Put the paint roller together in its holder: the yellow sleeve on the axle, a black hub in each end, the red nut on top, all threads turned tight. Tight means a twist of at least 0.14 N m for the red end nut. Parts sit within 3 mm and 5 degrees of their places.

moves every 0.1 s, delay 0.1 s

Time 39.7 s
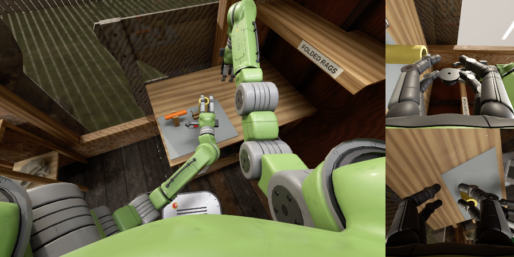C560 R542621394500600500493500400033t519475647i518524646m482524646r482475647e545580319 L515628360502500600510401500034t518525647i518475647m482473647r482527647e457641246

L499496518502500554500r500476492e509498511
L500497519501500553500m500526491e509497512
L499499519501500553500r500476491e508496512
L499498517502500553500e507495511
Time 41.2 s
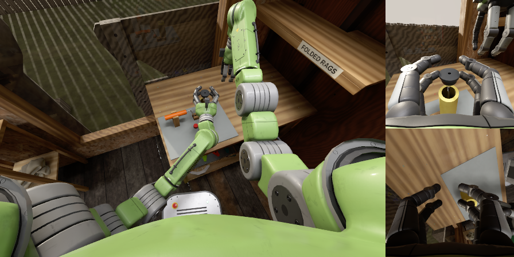C560 R542622394500600500493500400033t519475647i518524646m482524646r482475647e545580319 L515627374502500600600500498034t518525647i518475647m482473647r482527647e462637254

hold
hold
L499507500m500531488r500472490
L499516500
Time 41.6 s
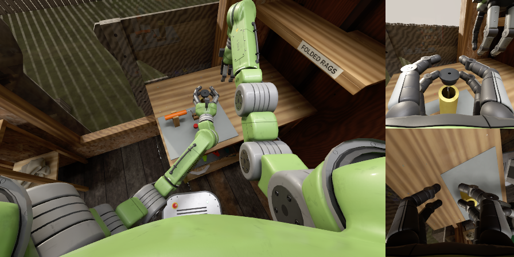C560 R541622394500600501493501400033t519475647i518524646m482524646r482475647e545580319 L515627374502500600600500498034t518525647i518475647m482473647r482527647e463637254

L499521500r500472489
L499520499m500532488
L500516499r500471489
L500511498m500532487
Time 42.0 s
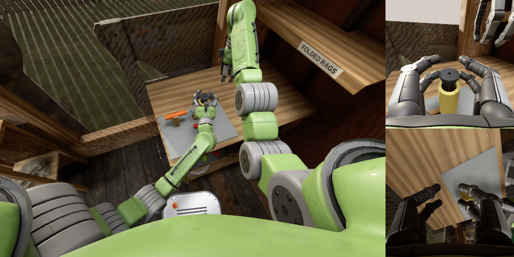C560 R541622394500600500493500400033t519475647i518524646m482524646r482475647e545580319 L515635374502500600600500498034t518525647i518475647m482473647r482527647e462638254

L500509498
R500499499 L499512499m500533487
hold
Lr500470489
